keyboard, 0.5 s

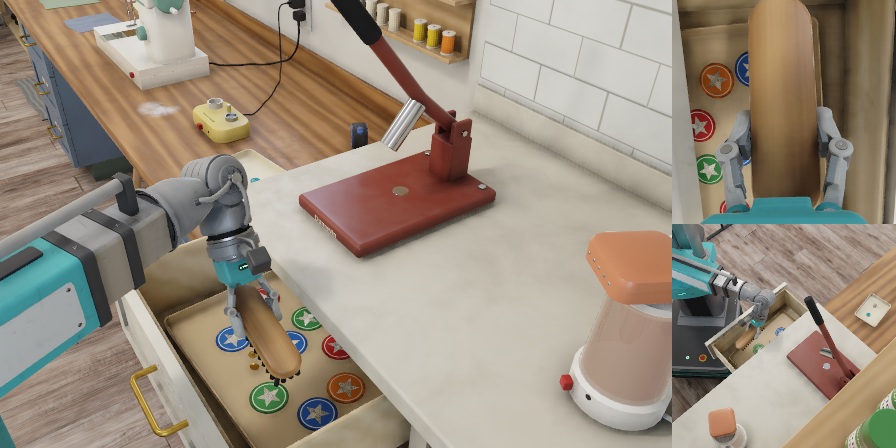R -105 598 606, 27 88 -39, -83 0 -56, 41. Camera 1497, 0 58 81, 100 0 0

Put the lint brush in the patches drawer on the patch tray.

> f23 s1 x9
